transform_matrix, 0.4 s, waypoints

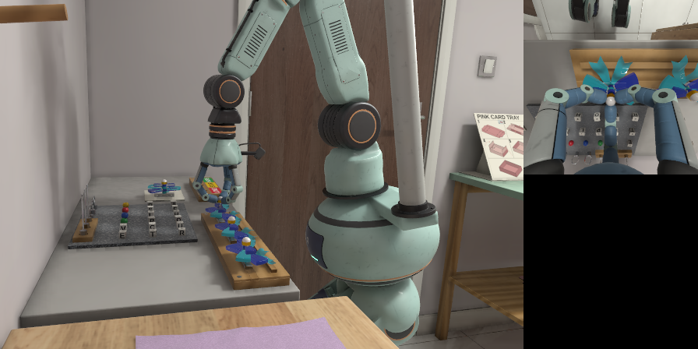R 280 73 61, 1 0 -100, 38 92 0, 13, tips 0 -15 132, 13 7 132, -12 7 132. Base. Camera 333 1022 314, -15 -97 -19, -99 14 4
matrix: -0.924 0.382 0.006 0.280 0.382 0.924 0.002 0.073 -0.005 0.004 -1.000 0.061; gripper: 0.013; thumb: 0.000 -0.015 0.132; index: 0.013 0.007 0.132; middle: -0.012 0.007 0.132
base: 0.000 0.000 0.000

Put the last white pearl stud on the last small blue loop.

matrix: -0.924 0.382 0.006 0.280 0.382 0.924 0.002 0.073 -0.005 0.004 -1.000 0.054; gripper: 0.011; index: 0.012 0.007 0.132; middle: -0.011 0.006 0.132
